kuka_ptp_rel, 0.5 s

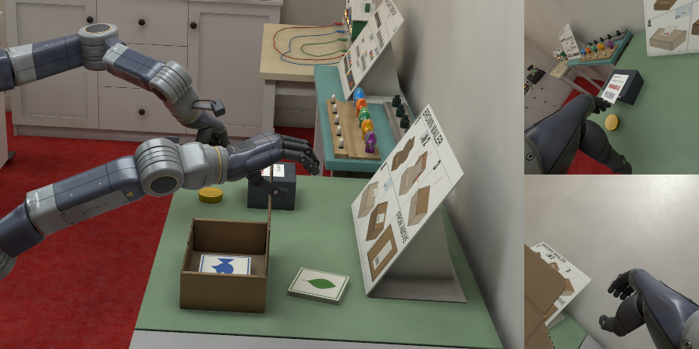R joints 38 76 -50 57 86 -31 -29, 777 -250 298, 71 29 -65, 60 24 76, 44, tips 15 17 124, 21 76 126, 4 76 126, -12 77 122, -27 79 109. L joints 27 98 -93 74 61 -98 101, 605 214 130, 1 1 -100, -55 -83 -1, 96, tips 15 14 122, 21 -107 124, 4 -108 125, -13 -109 121, -28 -105 102. Torso joints 479. Base. Camera 727 -1570 841, 0 93 -38, 100 2 5

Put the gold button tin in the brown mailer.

R: PTP_REL {A1 -0.10, A2 0.10, A3 0.08, A4 -0.22, A5 0.13, A6 -0.05, A7 -0.16}
R: GRIP(44.1)
L: PTP_REL {A1 5.08, A2 -4.25, A3 -3.00, A4 -6.30, A5 -1.43, A6 -1.32, A7 8.18}
